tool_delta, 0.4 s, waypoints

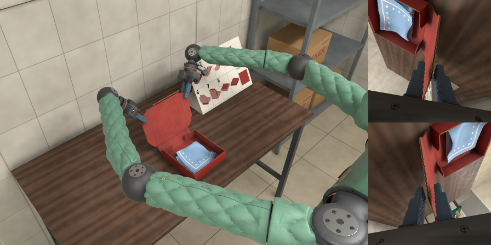R -2 1016 1307, -22 77 -60, 65 -35 -68, 16. L -189 1016 1128, 61 77 19, -65 35 68, 16. Base. Camera 1214, 0 68 74, 100 0 0

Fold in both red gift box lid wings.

R500499508500500500497 L500501509500500500497 B500500500
